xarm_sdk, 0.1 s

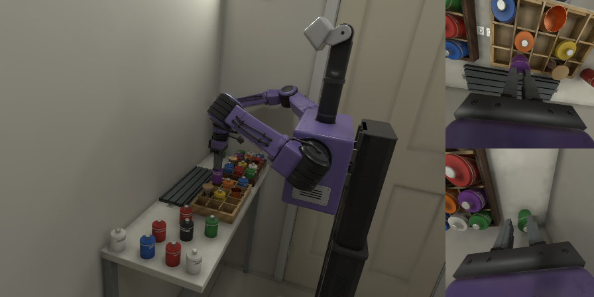R 564 -485 101, 0 -9 -100, 99 17 -2, 30. L 451 -114 129, 0 0 -100, -3 100 0, 15. Base. Camera 38 1038 677, 31 -88 -36, -93 -36 9
right.set_servo_cartesian([564.4, -484.8, 101.2, -179.0, 5.1, 99.8])
right.set_gripper_position(269)
left.set_servo_cartesian([450.8, -114.1, 129.1, -179.9, 0.0, -178.4])
left.set_gripper_position(133)
base.move(0.0, 0.0, 0.0)

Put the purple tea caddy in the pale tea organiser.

right.set_servo_cartesian([578.1, -514.5, 97.0, -179.9, 5.8, 93.0])
left.set_servo_cartesian([450.7, -114.1, 129.4, -179.9, 0.0, -178.4])
left.set_gripper_position(79)
